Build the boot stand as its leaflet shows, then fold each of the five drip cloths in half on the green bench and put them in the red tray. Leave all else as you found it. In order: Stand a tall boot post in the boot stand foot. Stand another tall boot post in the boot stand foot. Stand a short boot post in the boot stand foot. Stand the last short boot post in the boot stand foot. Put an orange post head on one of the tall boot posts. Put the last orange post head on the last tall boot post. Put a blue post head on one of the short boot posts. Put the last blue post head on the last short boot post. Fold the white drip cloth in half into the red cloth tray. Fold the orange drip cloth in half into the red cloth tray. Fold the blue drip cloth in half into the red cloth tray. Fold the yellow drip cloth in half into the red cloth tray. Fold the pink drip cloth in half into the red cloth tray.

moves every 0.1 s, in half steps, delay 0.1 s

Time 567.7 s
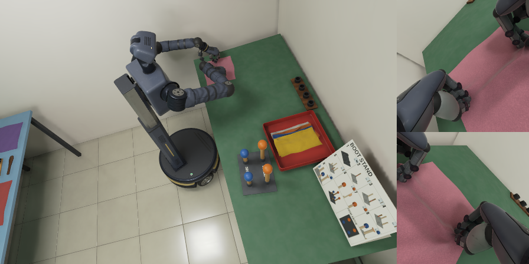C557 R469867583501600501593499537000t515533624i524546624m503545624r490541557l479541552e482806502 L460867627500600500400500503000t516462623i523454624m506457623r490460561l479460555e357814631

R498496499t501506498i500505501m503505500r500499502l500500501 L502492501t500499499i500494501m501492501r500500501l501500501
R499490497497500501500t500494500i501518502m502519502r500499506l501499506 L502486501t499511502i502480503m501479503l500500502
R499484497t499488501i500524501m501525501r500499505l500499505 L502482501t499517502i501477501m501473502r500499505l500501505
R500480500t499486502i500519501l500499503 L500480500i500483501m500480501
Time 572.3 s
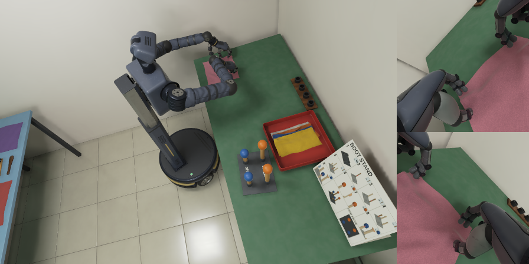C557 R486861585500600500593500537034t514522624i524572625m506571625r490540566l479539560e486800499 L478861630500600500400500504035t515478624i524428625m506429625r491460566l479461559e375813628

R462502492 L464502493
R460506493 L459506495
R463510495 L462510494
R470516495 L470514495
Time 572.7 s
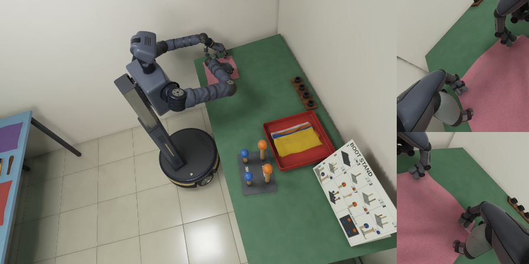C557 R479862584500600500593500537035t514522624i524572625m506571625r490540566l479539560e485802500 L471862629500600500400500504035t515478624i524428625m506428625r491460566l479461559e368813629

R479518494 L480518497
R488518498 L488518498
R494518500 L494518498
R498516499e499500502 L498514499
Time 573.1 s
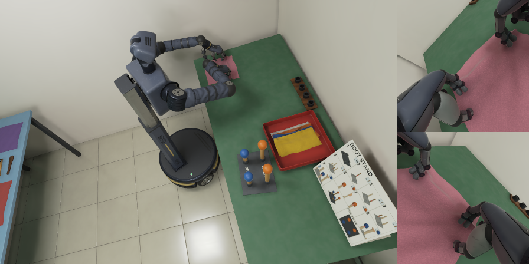C557 R474866583500600500593500537035t514522624i524572625m506571625r490540566l479539560e483805500 L466866628500600500400500504035t515478624i524428625m506428625r491460566l479461559e363815630

R500512500 L500512500
R502506501 L501508498
R500508500t501500500m500501500 L501508498
hold
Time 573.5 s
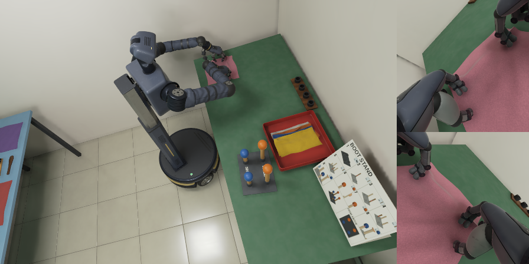C557 R474867583500600500593500537035t514521624i524572625m506571625r490540566l479539560e483805501 L466867628500600500400500504035t515479624i523428625m506428625r491460566l479461559e363815629

Rt501500501
Rm501501501 Li500500501m500499501
Rt502500501 Lt501499500
Rt501505500i500496500m500496500 Lt501495500i500504500m500504500
Rm500495500 Li500505500m500505500
Rt501506500i500496500m500495500 Li500505500
Rt501506500i500496500m500495500 Lt500494500i500505500m500505500
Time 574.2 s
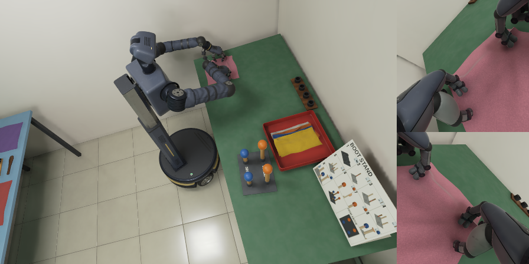C557 R474867583500600500593500537033t514522625i524570625m506571625r490540566l479539560e483805501 L466867628500600500400500504034t515478624i523429625m506430625r491460566l479461559e363815629

Rt501502500i500496500m500495500 Lt500494500i500507500m500505500
Ri500496500m500495500 Lt500495500m500505500
Ri500495500m500494500 L497510501t500494500i500502499m500505500
Ri500495500 Lt500495500m500505500
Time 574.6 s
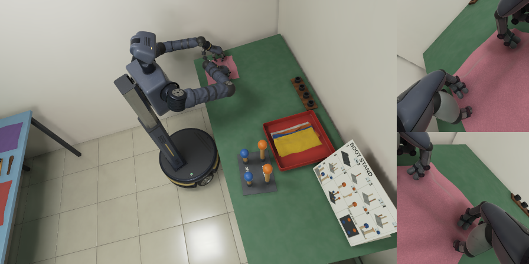C557 R474867583500600500593500537027t514523625i524565625m506565626r490540566l479539560e483805501 L467867628501600500400501504023t515473625i524432627m506437625r491460566l479461559e363815629

Ri500495500m500494499 Lt500495500m500505500
Ri500495500m500499499 Lt500494500m500505500
Ri500495500 Lt500494500m500505500
Ri500495500 Lt500493499m500505500
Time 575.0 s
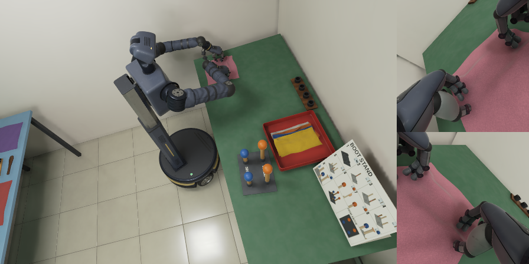C557 R474867583500600500593500537023t514522625i524560625m507561626r490540566l479539560e483805501 L466867628500600500400500504016t515469625i523433625m506442625r491460566l479461559e363815629

R503510499i500495500 Lt500498499m500505500
Ri500494500 Lm500505500
R502512501i500493499 Lm500505500
Rt501506499i499497499m500499500 Lt501496499m500501499
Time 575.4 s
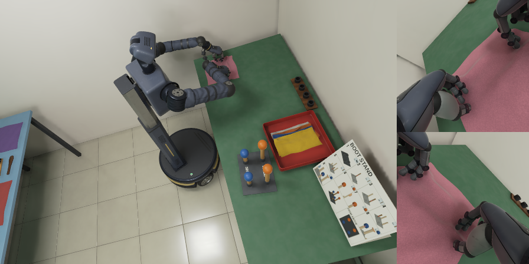C557 R474867583500600501593500537021t514523625i524555626m507562625r490540566l479539560e483805501 L466867628500600500400500504012t515468625i523433625m506449626r491460566l479461559e363815629

Rt501512498i499496498m500497499r500500499l500500499 Lt501491498i500502500m500501498r499500499l500500499
R500510500t502516497i498496498m499495498r500500497l500500497 Lt501486496i500504499m500503497r500500497l500500497
Rt502515497l501500497 Lt501486496i500505499l501500497
Rt502514497i499497499m500497499r500500497 Lr500500497
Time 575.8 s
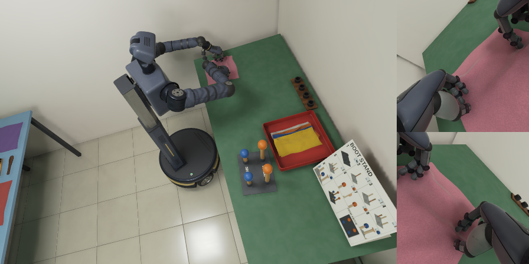C557 R474867583500600500593500537016t514524625i523551625m507561625r490540566l479539559e483805501 L466867628500600500400500504010t515467625i523434625m506451624r490460566l479461559e363815629

Ri500498499m500498500r500500497l501501497 Lr500500497l501499498
Ll500500498
Ri500498500r500500497 Lr500500497l500500498
R506508500t502509498m500499500r500500497l500500498 Lm499503499r500500497l500500498
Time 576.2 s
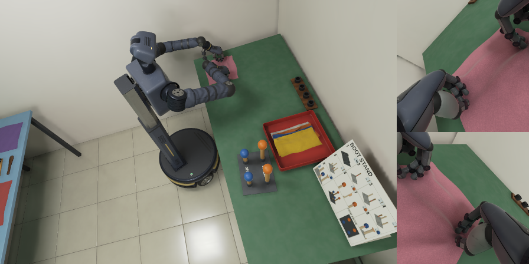C557 R473867583499600500593500537005t514532623i523547624m506557623r490540561l479540555e483805501 L467867628501600500400501504000t516459622i524437624m506451624r490460562l479460555e363816629

Rm500499500l500500498 Ll500499498
Ri500498499m500498500r500501497l500500498 Lr500499497l500499498
Rt501509498l500501498 Lm500503499l500499498
Ri499497499 Lt499503502i500501501m501501501r500500508l500501507
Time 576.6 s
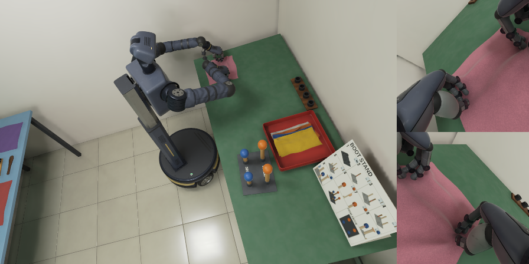C557 R474867583500600500593500537003t515533623i523546624m506555623r490540558l479540552e483805501 L467867628501600500400501504000t516458622i524437624m505451624r491459558l479459552e363816629

Rm500499500r499501499 Lt499502502i500502501m501502501
Rl500501499 Lt499501502i500503501
Rt501510498m500499500r500502499 Lt499497500i500505500
L497506501t499511500i500498500m500485500
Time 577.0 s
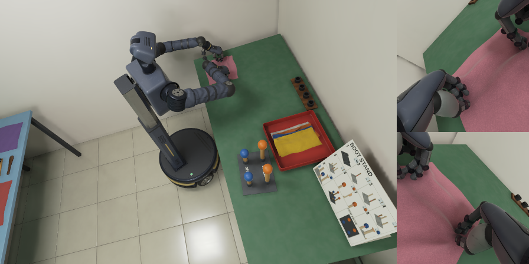C557 R474867583500600500593500537002t514533624i523546624m506554623r490541556l478541551e483805501 L467867628501600500400501504000t516460624i524438626m507452625r491460566l479461560e363815629

Ri499496499m500499500 L497500501500500500500t499521499i500488499m500468500
L497494501499500497500t499520500i500485499m500478500
Rt502511497m500499500r499501500 L497490501m499487500
Ri499496498 L498492499t500504500i500497500
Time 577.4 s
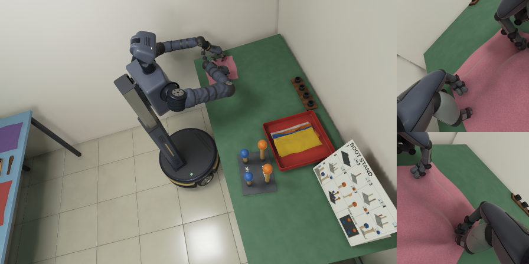C557 R474867583500600500593500537001t514533624i523546624m506553623r490543556l478542551e483805501 L466866628502600500400502504033t515476624i524429625m507428626r490460566l479461560e362815629

Rm500499499 L498496499m500499500
hold
Rm500499500 L501502503i500501500
L501504503
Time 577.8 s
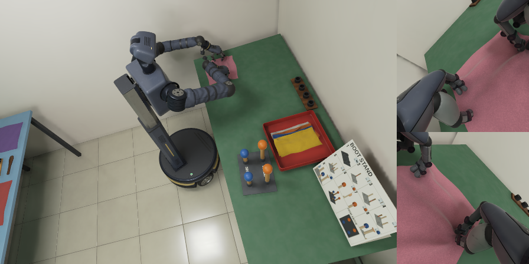C557 R474867584500600500593500537000t514533624i523545624m506552623r490543556l478542551e483805501 L465865628502600500400502504039t515480624i524426625m506426626r490460566l479461560e361815630

L502506501
Rt502512497m500499500
L502504501
hold
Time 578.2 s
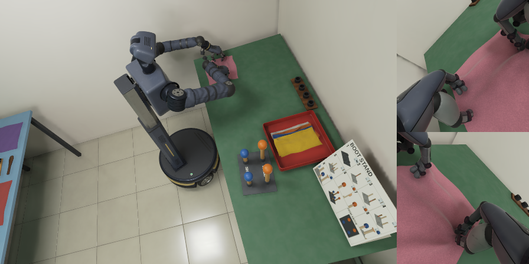C557 R474867584500600500593500537000t514533624i523545624m506551623r490543556l478542551e483805501 L465866628502600500400502504039t515480624i524426625m507426626r490460566l479461560e361815630

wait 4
L504502501
hold
hold
L502502501
hold
hold
L502506501
L502512501
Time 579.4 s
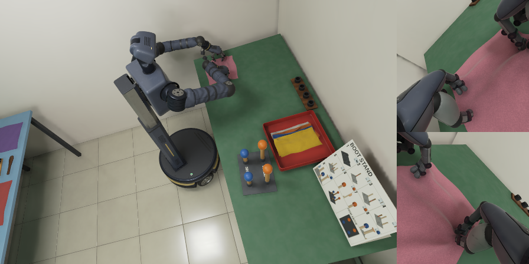C557 R474867584500600500593500537000t514533624i523545624m506551623r490543556l478542551e483805501 L466866628502600500400502504039t515480624i524426625m507426626r490460566l479461560e361815630

L502514501
L502510501t500499500
L500512500
hold
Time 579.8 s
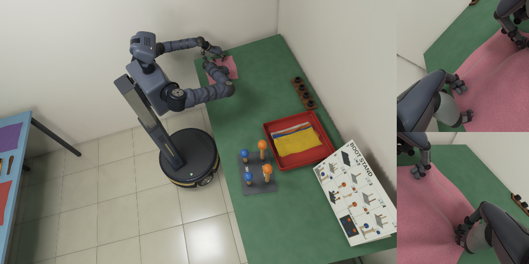C557 R474867583500600501593500537000t514533624i523545624m506551623r490543556l478542551e483805501 L466867628502600500400502504039t514481624i524426625m507426626r490460566l479461560e362816629

hold
L504512501499500502500t501492500i500508500m500509499
L506512500t501489500i500511500m500512499
Rt502512497 L506512500t501494500i500508500m500508500
L508512501t501490498i500501499m500501499r500500499l500500499
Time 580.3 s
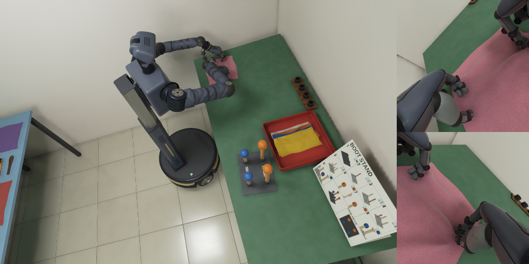C557 R474867583500600501593500537000t514533624i523545624m506551623r490543556l478542551e483805501 L466867628501600500400501503031t514481625i524434625m507435625r490460566l479461560e362816629

L510512502t502481496i499503498m499503498r500500497l500500497
L511512500t502475494i499506498m499506497l501500497
L513512500r500500497
L513510500t502484496r500500497l501499498
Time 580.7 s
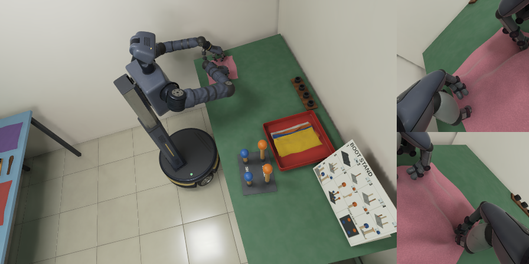C557 R474867583500600501593500537000t514533624i523545624m506551623r490543556l478542551e483805501 L467868628501600500400501503013t515468622i523439623m506440623r491460564l479461557e364816629

Li500502500m500502500l500500498
L506506502i500501500m500502500r499500497l500500498
L504506501t500496499r499500497l500500498
Lt500495499i500502500m500503500l500499498
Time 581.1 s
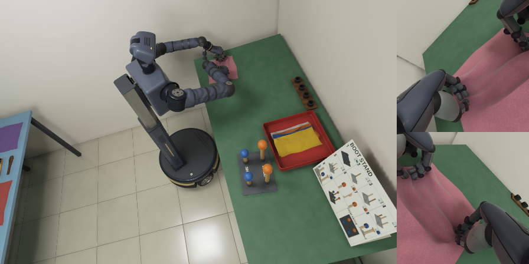C557 R474867583500600501593500537000t514533624i523545624m506551623r490543556l478542551e483805501 L468868628501600500400501504002t517459620i523443623m506442622r490460561l479460555e365816629

Lr500499497l500499498
Ll500499498
Rt502514496i499495498m500498499 Li500503500m500502500r500499498l500499498
Rt502518494i498494497m500497498 Lt500494499m500503500r500499498
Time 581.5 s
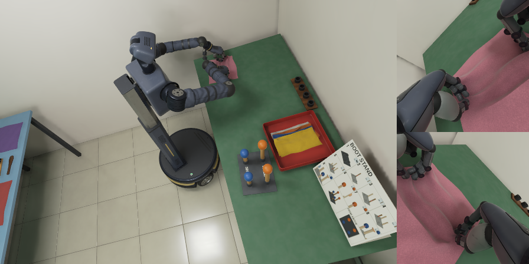C557 R474867583500600501593500537000t514533624i523545624m506551623r490543556l478542551e483805501 L468868628502600500400502504000t517459621i523443623m506444623r490459558l478459552e365816629

Rt502519494 Li499504499m500503499
Lt500492498i499504499m500503499r500499499
Ri498494497 Li499505499m500504499r500498499
Rm500497499
Lt500492497
Lt500491497i499506498m500504498
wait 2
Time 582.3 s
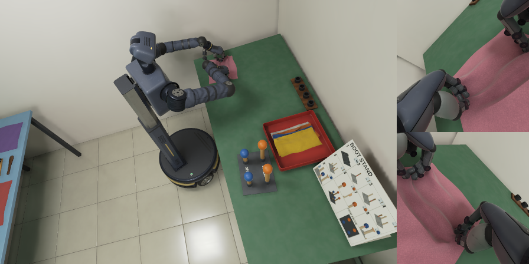C557 R474867583500600501593500537000t514534624i523545624m507550623r490543556l478542551e483805501 L468867628502600500400502504000t517459622i523444624m506446624r490457555l478458551e365816629

R504506500 L501506503m500504498
R506504500 L501504503502502501500t500490497
R506498500 L501498503
R504494500500502500500 L499494502500502500500
R503488499501504498500m499497499 L500488500500502500500i499507498m499505498
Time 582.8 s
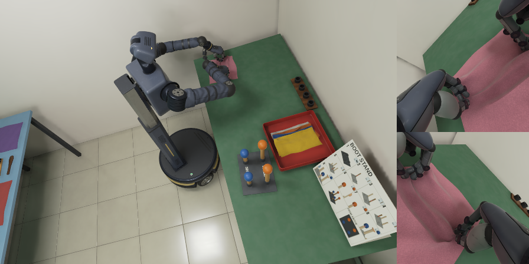C557 R474867583500600500593500537000t514535624i523545624m506549623r490543556l478542551e483805501 L469867628501600500400501505000t517458622i523443625m506446624r490457555l478458551e365816629

R502484501t503518494 L500484500500502500500t500490496
R500482500501504498500 L500482500500504500500i499507498
R500484500 L500484500m500505498
R500486500498504499500 L502486501500504500500
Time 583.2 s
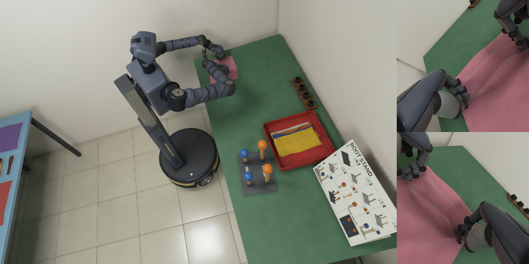C557 R475864583501600501594499535000t513536624i523545624m506549623r490543556l478542551e483804501 L469864628502600500400502507000t516458622i523446624m505446623r490457555l478458551e365815629

R502488501 L502488501
R502490501500502500500m500497498 L502490501500502500500t500492497i500504499m500505498
R501494498501502498500 L500494500
R501496498 L500496500
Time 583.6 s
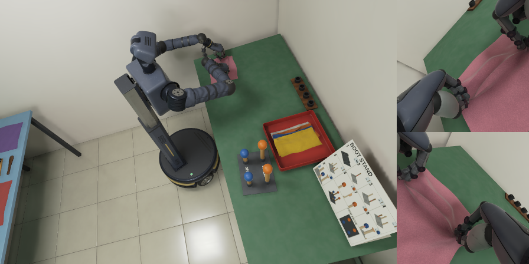C557 R475861584501600500595499533000t513536624i523545624m506549623r490543556l478542551e483803502 L469861628502600500400502509000t517456621i523448624m506447624r490457555l478458551e365814630

Lt500491497m500506498
hold
Li499504498
Lt500490496i499505498m499507497
hold
L498500499
